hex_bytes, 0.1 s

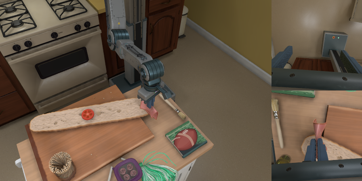R 56 761 566, 0 100 -1, -73 0 -69, 4. L 598 435 1175, 0 100 0, -85 0 -53, 110. Camera 899, -1 76 65, 100 1 0

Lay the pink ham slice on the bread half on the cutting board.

74B88E8057FD8048DAF1C7FE8077FD800800800000
